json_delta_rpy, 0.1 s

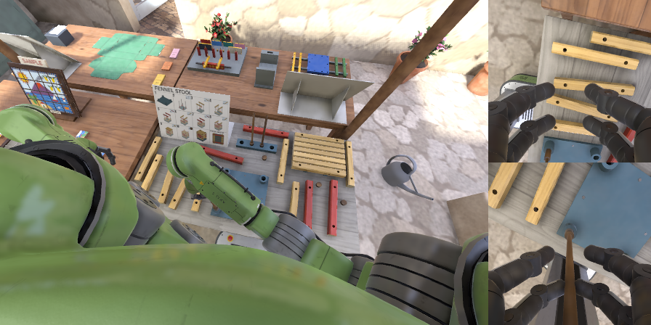R 256 190 281, 0 0 -100, 51 -86 0, 28, tips 19 -22 146, 18 22 146, -18 10 143, -18 -10 143. L 250 562 332, 0 -1 -100, 98 18 0, 28, tips 18 22 147, 18 -22 147, -18 -22 146, -18 22 146. Base. Camera 93 16 915, 43 9 -90, 20 -98 0

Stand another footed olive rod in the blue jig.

{"right": {"position": {"x": 0.2, "y": -0.3, "z": -0.8}}}
